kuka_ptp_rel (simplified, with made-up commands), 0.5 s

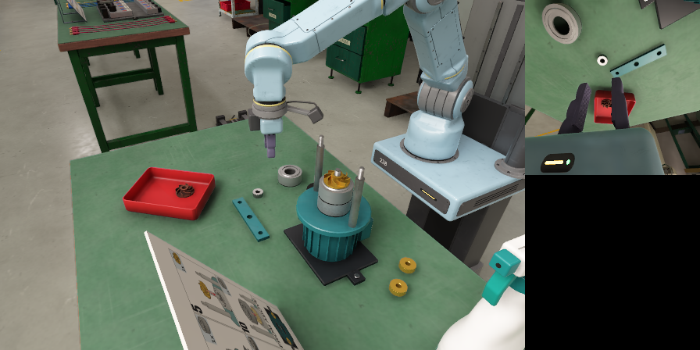R joints -20 36 -24 84 -5 76 -11, 619 48 966, -1 0 -100, 30 95 0, 31. Torso joints 451. Camera 901 626 1364, -33 -74 -58, -90 43 -2

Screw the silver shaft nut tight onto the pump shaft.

PTP_REL {A1 6.43, A2 6.84, A3 6.40, A4 2.18, A5 3.35, A6 -12.23, A7 -13.63}
